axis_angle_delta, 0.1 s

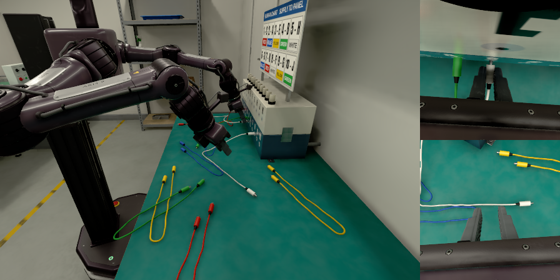R 403 -421 138, 54 18 -82, 31 -95 0, 24. L 674 -53 58, 39 -14 -91, -33 -94 0, 11. Base. Camera 189 -916 449, 29 84 -46, 94 -33 -2

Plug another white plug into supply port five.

right position: -0.2 0.1 0.1; rotation: -0.42 -0.91 -0.02 0.1
left position: -1.1 0.3 0.0; rotation: 0.27 0.94 -0.19 0.8; gripper: 0.0
base: 0.0 0.0 0.0
